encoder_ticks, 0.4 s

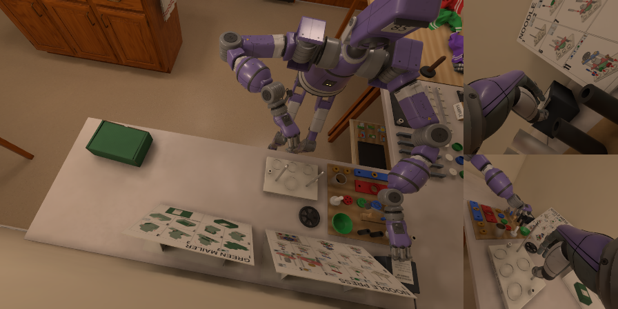R joints 114 78 -84 133 78 -38 16, 457 -153 1022, 22 22 -95, 68 67 31, 30, tips 15 24 124, 21 69 125, 4 69 125, -13 70 121. L joints 102 41 -96 67 -6 -46 81, 755 351 904, 52 46 -72, -82 5 -56, 20, tips 15 -30 124, 21 -65 125, 4 -64 125, -12 -64 122. Torso joints 407. Base. Camera 940 -316 1826, -41 -6 -91, -26 97 5
3343,2940,1093,3557,2931,1614,2228,30,15,24,124,21,69,125,4,69,125,-13,70,121,3206,2520,952,2813,1983,1524,2968,20,15,-30,124,21,-65,125,4,-64,125,-12,-64,122,407,0,0,2048

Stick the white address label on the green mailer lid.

3343,2939,1093,3557,2931,1615,2228,30,15,24,124,21,69,125,4,69,125,-13,70,121,3226,2527,928,2831,1996,1515,2974,7,15,-36,124,21,-59,125,4,-56,125,-12,-55,122,407,0,0,2048
